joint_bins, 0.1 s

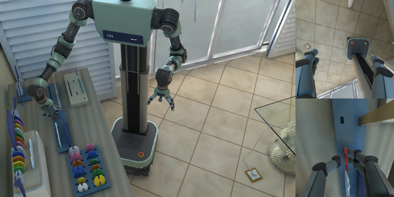R joints 0 30 74 40 -85 -134, 371 -415 62, -12 17 -98, -56 80 21, 1, tips 0 -6 144, 12 12 147, -12 11 147. L joints -27 12 138 11 -110 99, 260 259 219, 0 0 -100, 0 -100 0, 126, tips 0 75 145, 12 -74 147, -12 -74 147. Torso joints 918. Base. Camera 1329 392 1375, -68 -14 -72, -22 97 3

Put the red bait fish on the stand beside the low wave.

124 133 140 133 122 134 0 128 128 128 128 128 128 128 128 128 128 128 128 128 128 128 255 128 128 128 128 128 128 128 128 128 128 128 128 128
